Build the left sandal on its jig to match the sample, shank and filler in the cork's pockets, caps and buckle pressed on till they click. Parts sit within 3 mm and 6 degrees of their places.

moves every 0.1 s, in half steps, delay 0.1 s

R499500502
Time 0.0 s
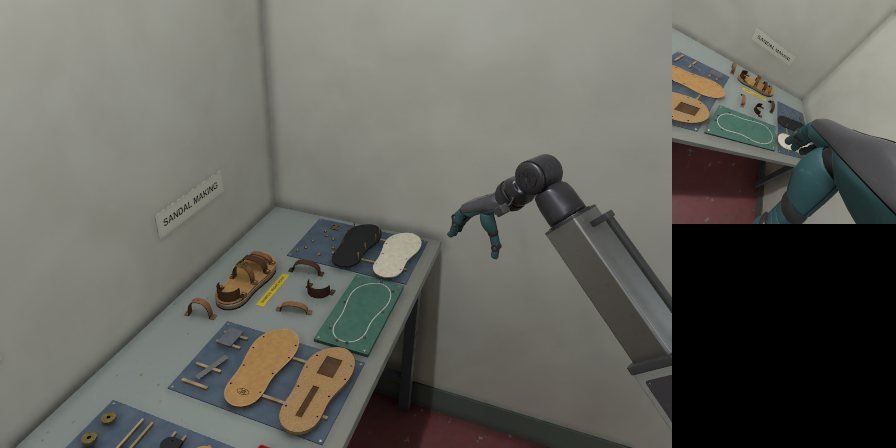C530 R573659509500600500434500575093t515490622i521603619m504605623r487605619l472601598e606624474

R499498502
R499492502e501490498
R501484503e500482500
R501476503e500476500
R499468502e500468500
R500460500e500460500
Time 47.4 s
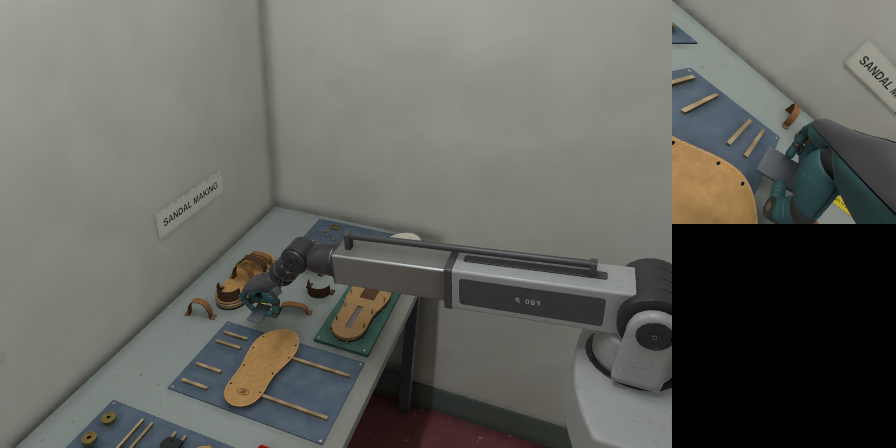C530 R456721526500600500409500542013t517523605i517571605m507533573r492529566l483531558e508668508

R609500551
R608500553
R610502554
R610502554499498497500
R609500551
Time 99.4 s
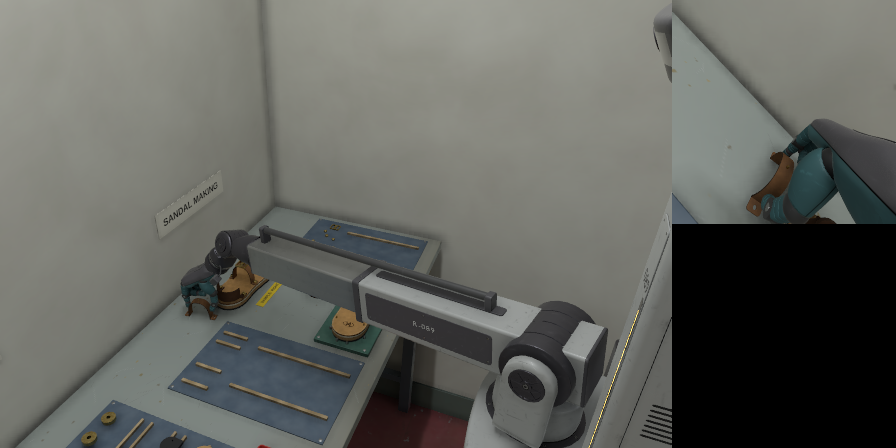C530 R406728541500600500403500523030t515512622i515579623m507534581r491530574l484531564e453674522

R500498500t500516498m500499496r500499496l501499496
R500480500m500499496r500499496l501500496
R502456501m500499496r500499496
R510434502500502500500t501517497m500499496r500499496
R525422501500504500500m500499496r500500496l500501499
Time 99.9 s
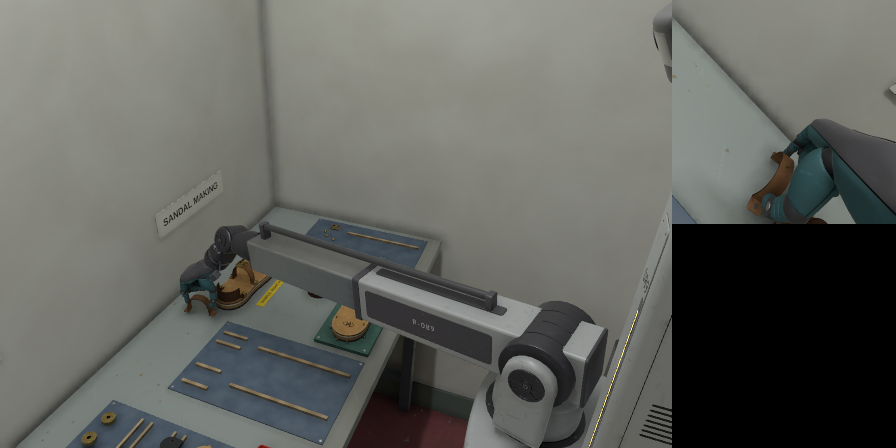C530 R407722541500600500403500523029t515512622i515579623m507532575r492529569l484531558e454666521

R560432499500504500500
R594452499500504500500t501516497m500500497r500500496l500500499
R611470499500506500500
R616482498501506498500
R618492499499504497500
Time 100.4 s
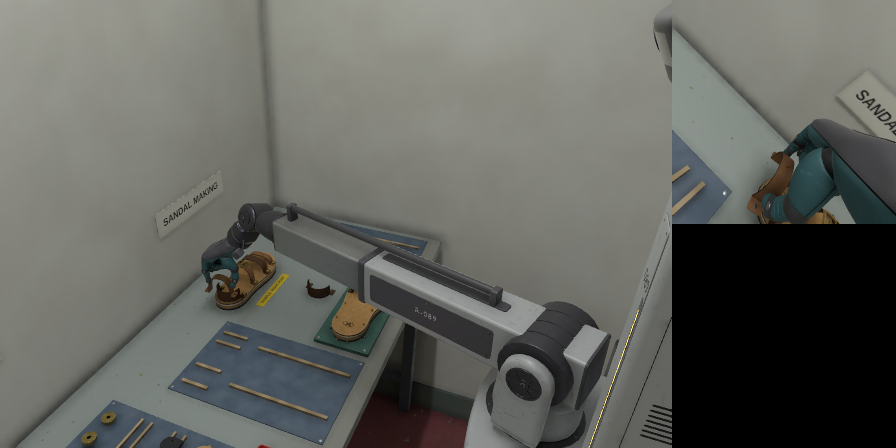C530 R426708540500600500404500527028t515512622i515580623m507532571r492528565l484531556e471656518

R617498501498504499500
R617500501500506500500
R618502499501506498500
R618502499499504497500
R618502499499504497500
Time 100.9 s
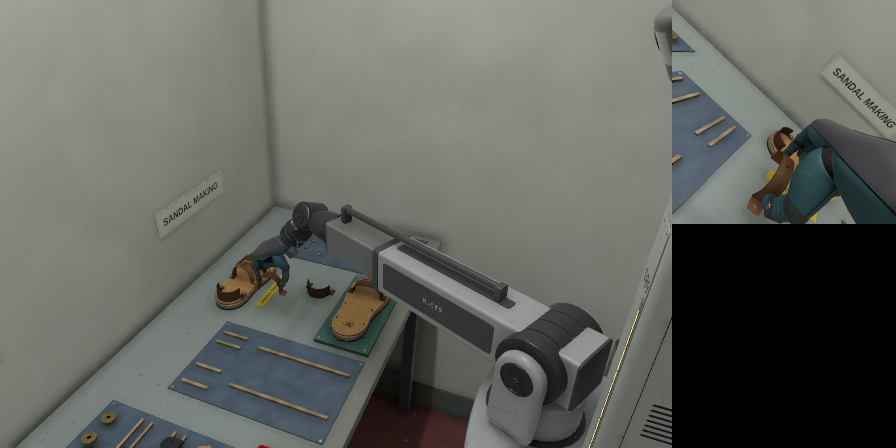C530 R462706539500600500405499532028t515512622i515580623m507532570r492528565l484531556e507654513

R617504501499506497500
R617506501501506498500
R616508498501504498500
R616512498499504497500
R606520501499504497500
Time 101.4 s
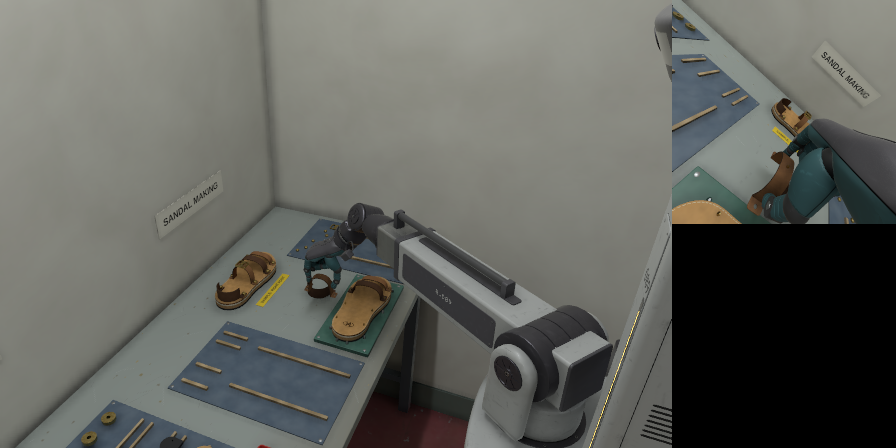C530 R491707537500600500407500536028t515512622i515580623m507532570r492528565l484531556e530655508

R594526501499504497500
R564534500499504497500
R532536501
R510522502
R502506501
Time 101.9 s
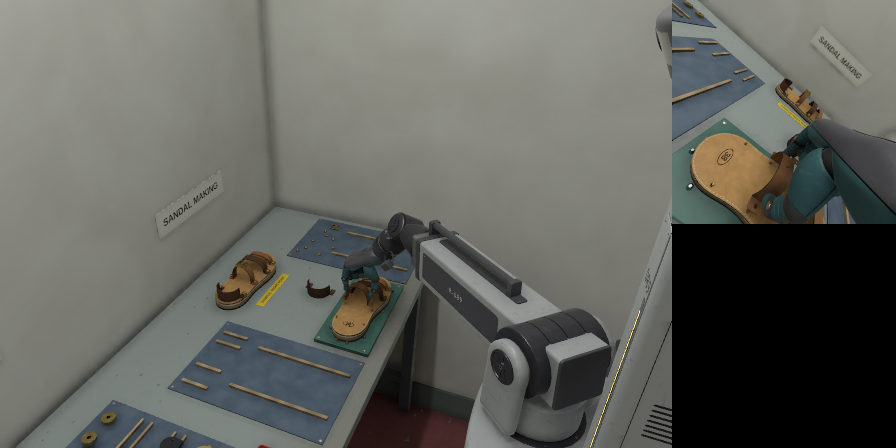C530 R513715537500600500408500540028t515512622i515580623m507532570r492528565l484531556e547661506

hold
hold
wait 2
R497502501
hold
R497500501
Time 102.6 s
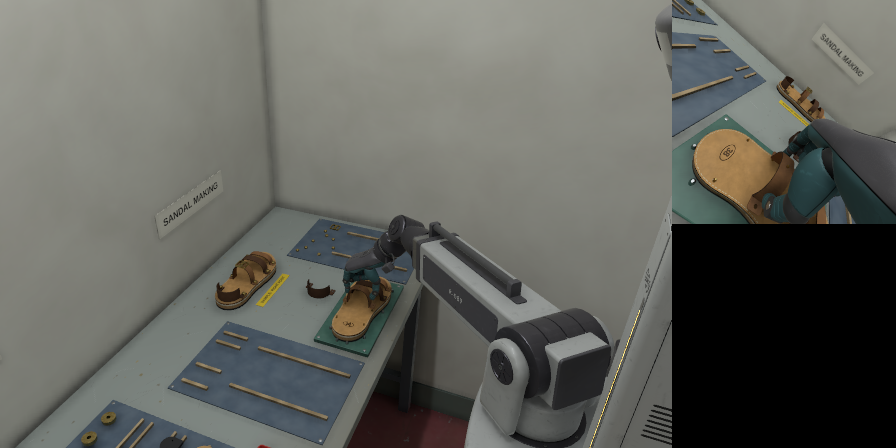C530 R513715537501600500408501540028t515512622i515580623m507532570r492528565l484531556e547661506

hold
hold
R497508503
R497514503497500501500
R497514503
R497512501
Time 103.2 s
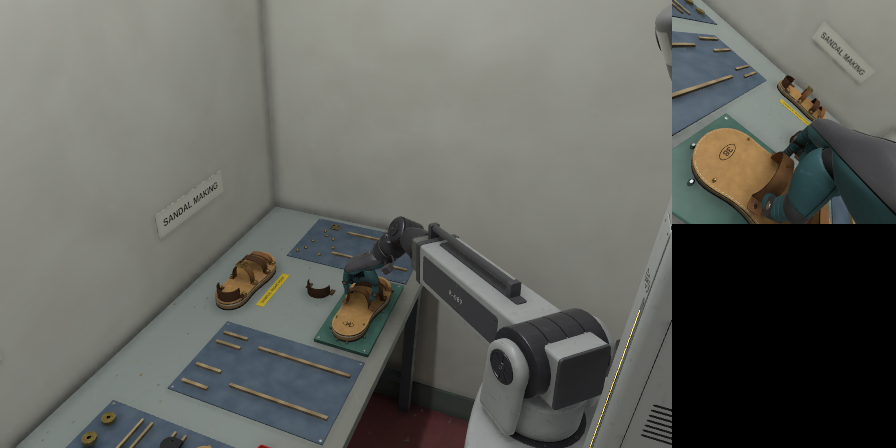C530 R513717537500600498408501540028t515512622i515580623m507532570r492528565l484531556e547662507

R497506501
R496502500
R496502499
hold
R500502500
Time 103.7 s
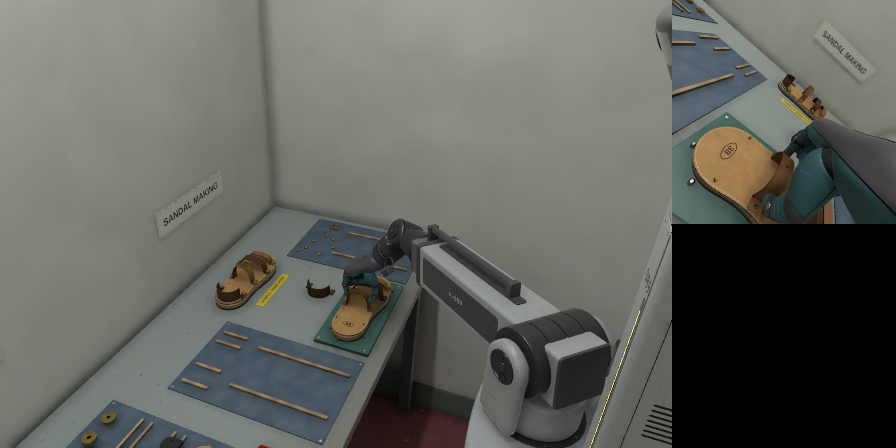C530 R512718537500600499408501540028t515512622i515579623m507532570r492528565l484531556e547664507

R502502501
R501502503
R499502504
R497504503
R496506499
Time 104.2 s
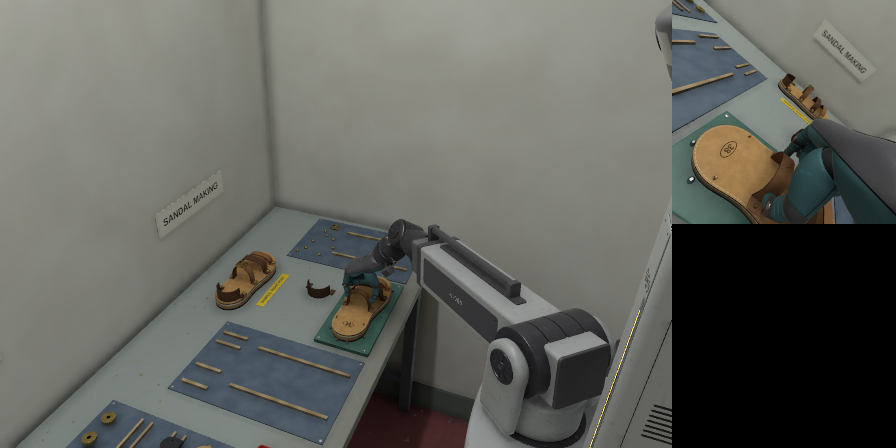C530 R513719537500600498408501540028t515512622i515580623m507532570r492528565l484531556e547664507

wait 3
Rt500508499i501491500
Rt499500500i500499500r500500499
Rt500499500i500501500r500500499
Rt500499500r499500500
Rt500499500i500501500r499500500
R497502501t500499500r500500499
Rt500495500i500505500m500500501r501500500l500500501
Rt500492499i500508499m500502508r500500503l499500505
Ri500506499m500502509r500503506l500499507
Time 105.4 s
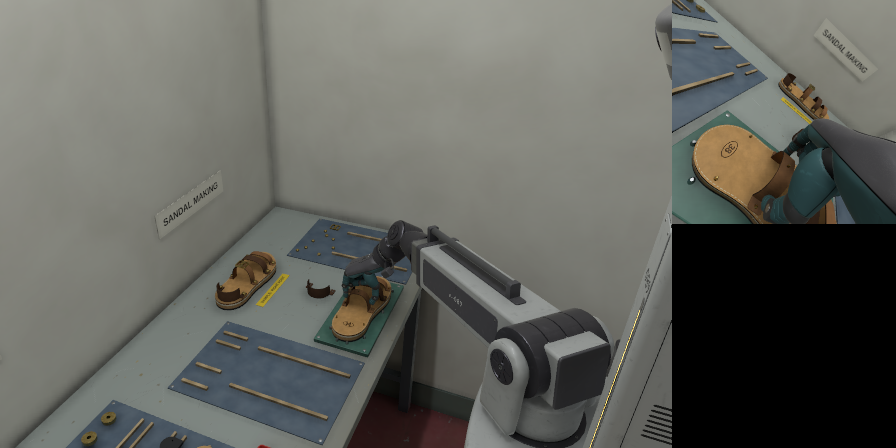C530 R512719537500600499408501540035t515508622i515585623m507532571r492528566l483531556e547665507

Rt500498500m500502509r499502507l499501508
R498488499t500502500m499503509r500502506l500501505
R496468499m499503507l500501503
R474460488t500501500i500501500r500501503l500501502
R437470468500502500500t500496500i500504500m500501503r500501504l500501506
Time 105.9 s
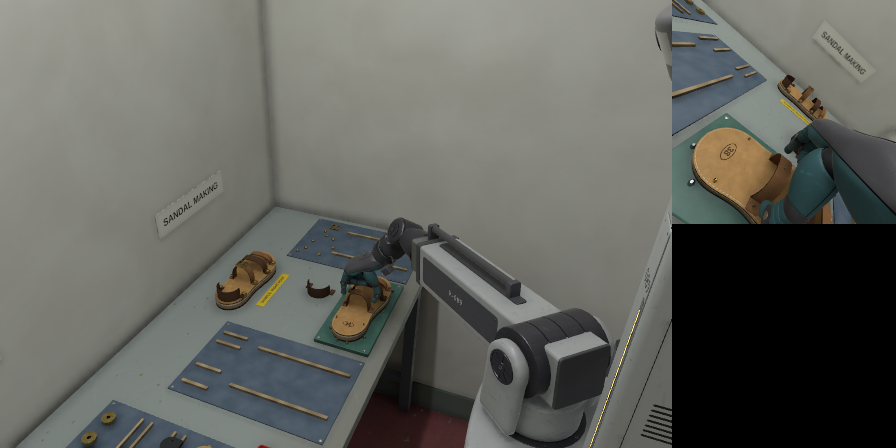C530 R512715537500600499408501540042t515505622i515589622m506536585r492531574l483531565e545660506

R409482453
R398490447
R396494440
R399498434499502502500
R403500429
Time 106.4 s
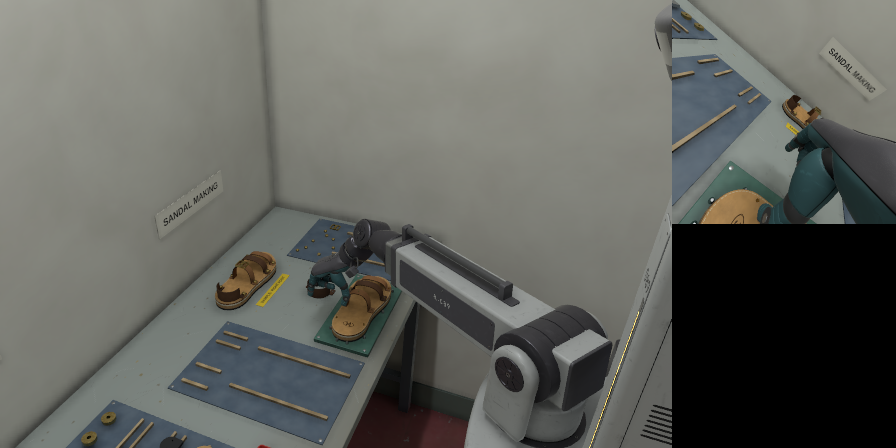C530 R486711523501600499409501541049t515501622i515594621m506536587r492532578l482532570e524658493

R407500424
R407500424502502501500
R403500429
R399500432
R399500434
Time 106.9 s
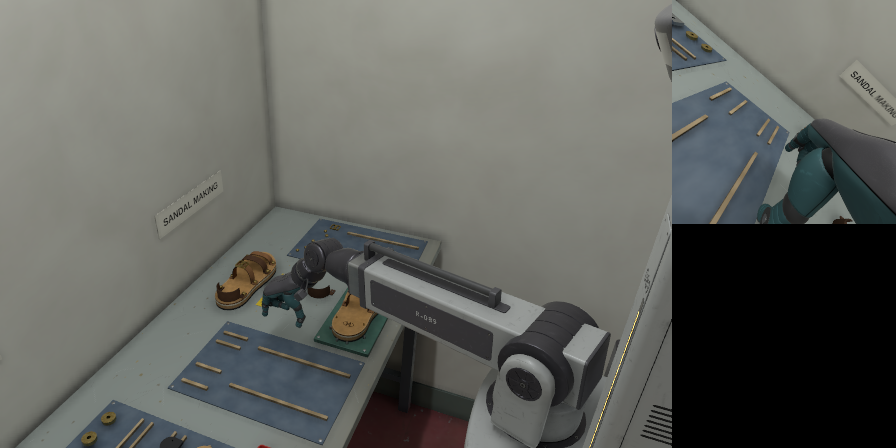C530 R459711503501600500409501542049t515501622i515594621m506536587r492532578l482532570e502658477

R400500435499502502500
R400502435
R400504435
R400506435
R404508438499502502500
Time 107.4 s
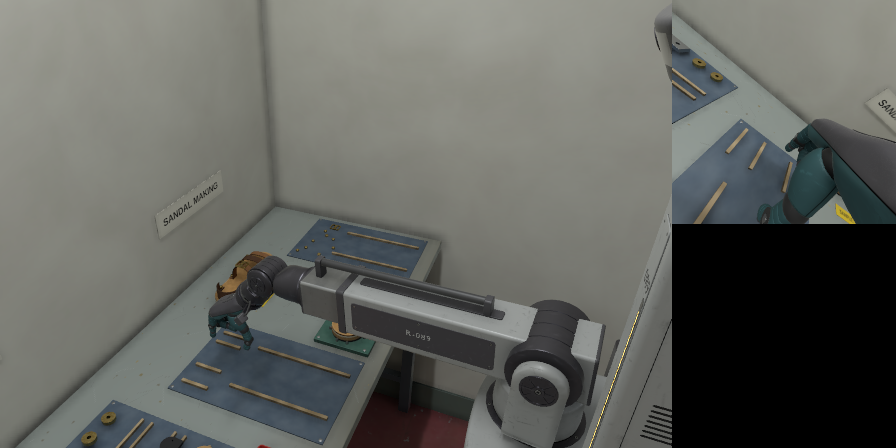C530 R431711485501600500410501543049t515501622i515594621m506536587r492532578l482532570e477659464

R410514443
R428520454
R454528470
R478524485
R493512497
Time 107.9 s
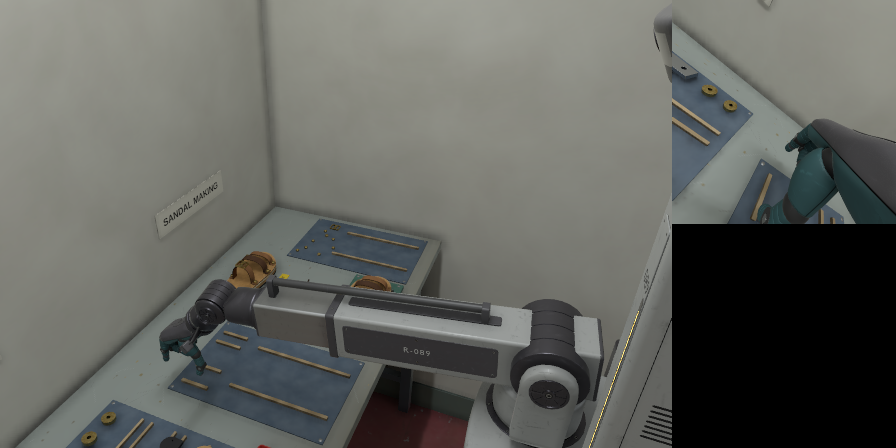C530 R411717473501600500410500544049t515501622i515594621m506536587r492532578l482532570e461664455

hold
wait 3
R501500503
R501498503
R501498503
hold
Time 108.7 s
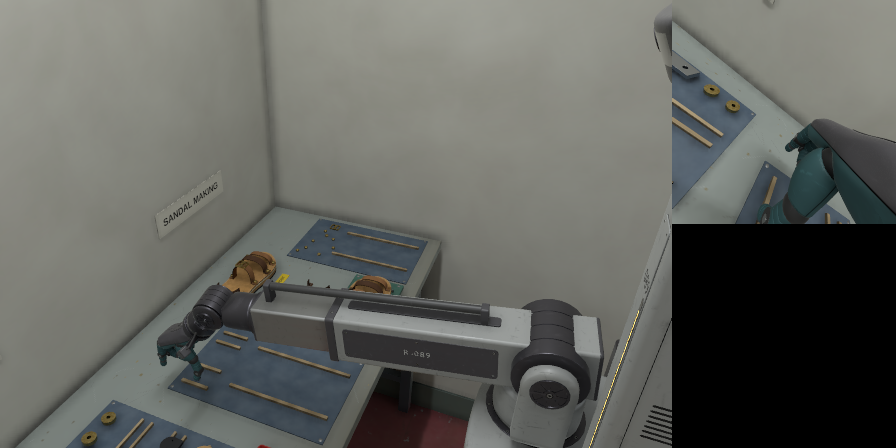C530 R411717473500600500410500544049t515501622i515594621m506536587r492532578l482532570e461664456

hold
hold
B499496500
B497490500
B495482500
B493475500
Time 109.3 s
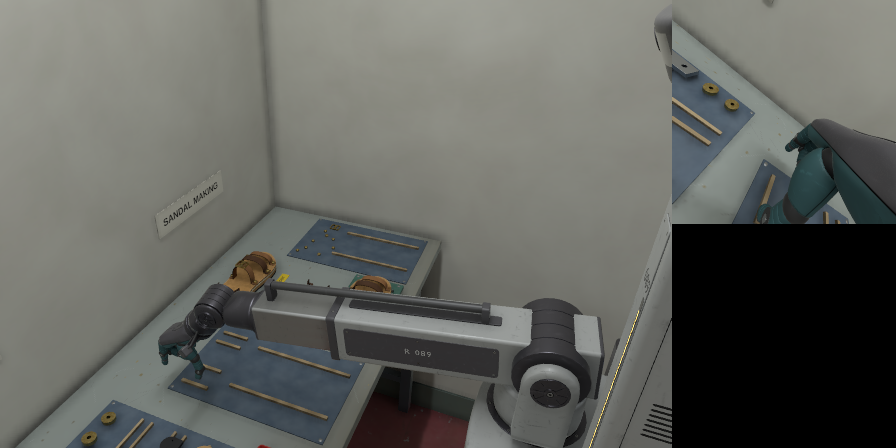C530 R412717474500600500410500544049t515501622i515594621m506536587r492532578l482532570e462664457

B491468500
B490462500
B489457500
B487452500
B485447500
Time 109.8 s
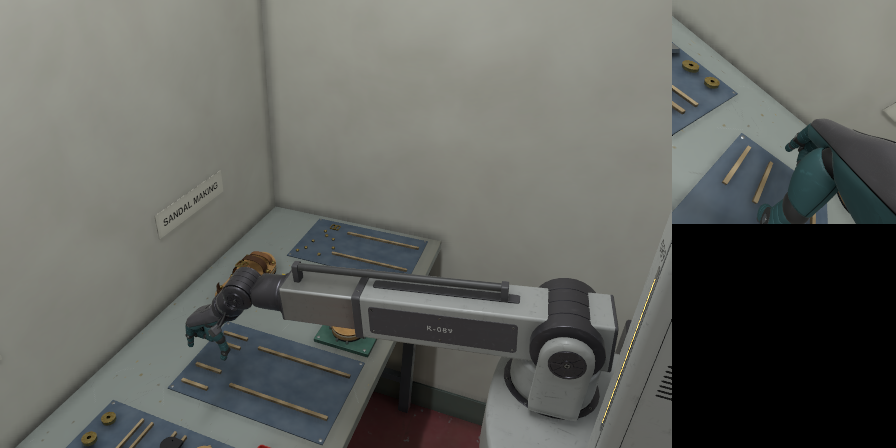C530 R426717492500600500410500544049t515501622i515594621m506536587r492532578l482532570e478664477

B484443500
R501500503 B484441500
B484440500
B483439500
B483438500
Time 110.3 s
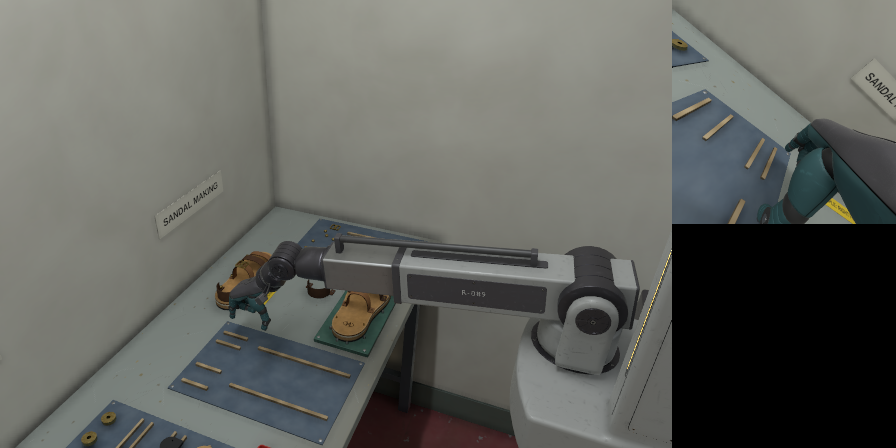C530 R448717518500600500410500544049t515501622i515594621m506536587r492532578l482532570e500664503

B484439500
B484441500
B485444500
B486448500
B487452501
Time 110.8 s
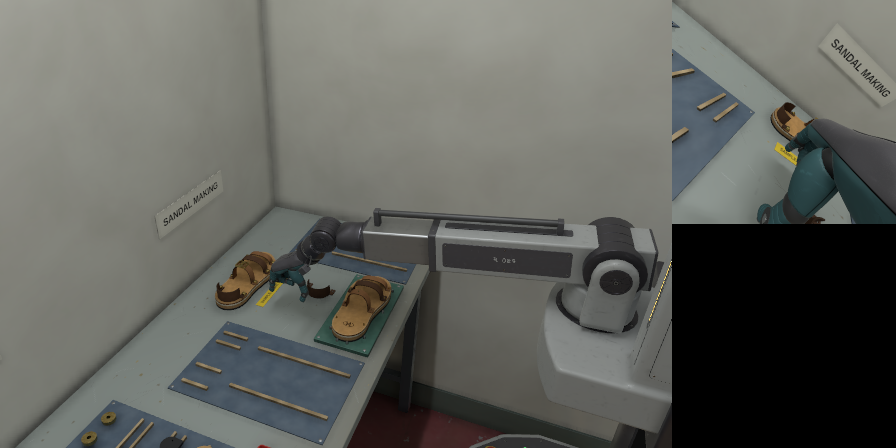C530 R467717542500600500410500544049t515501622i515594621m506536587r492532578l482532570e517664525

B488457501
B490463500
B492469500
B493476500
B495483500
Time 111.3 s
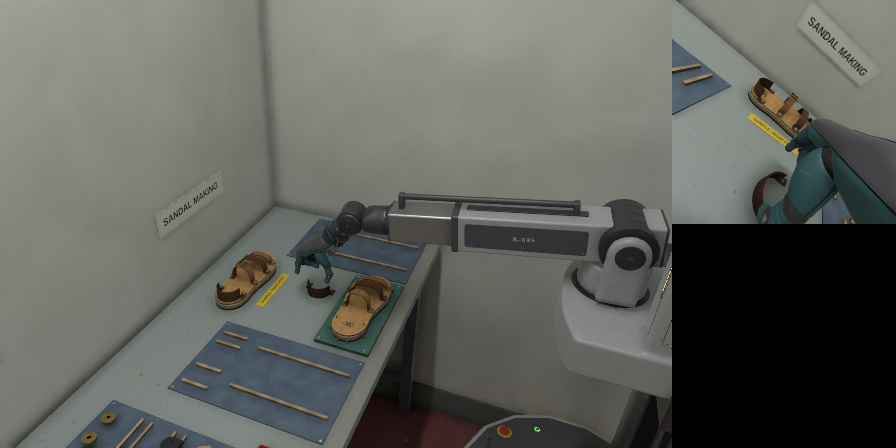C530 R483717561500600500410500544049t515501622i515594621m506536587r492532578l482532570e533664545

B497491500
hold
hold
hold
hold
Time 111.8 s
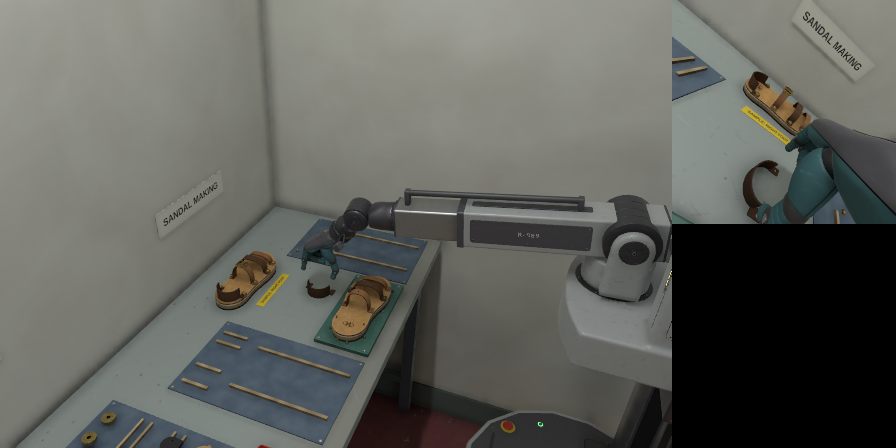C530 R485717564500600500410500544049t515501622i515594621m506536587r492532578l482532570e535664546

R500518506
R501538509
R501546509500498500500
R499546508
R500540506
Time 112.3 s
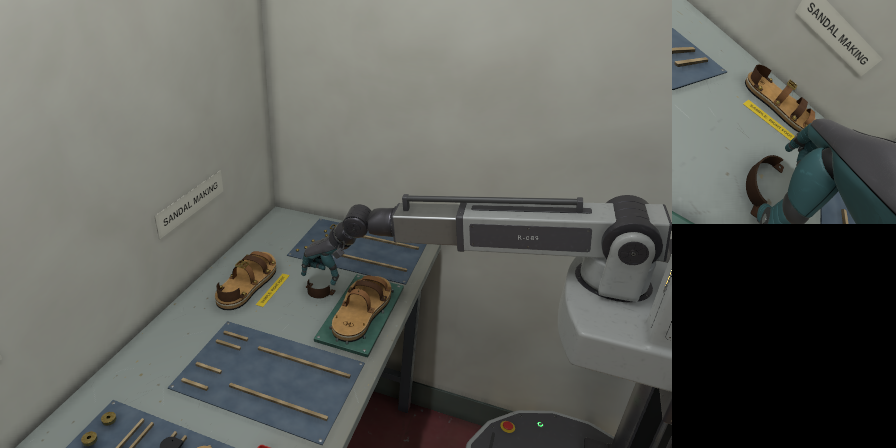C530 R485724565500600500410500543049t515501622i515594621m506536587r492532578l482532570e535669547

R500532504
R501518503
hold
hold
Rt500503500i500497501
Rt500507500i500493501
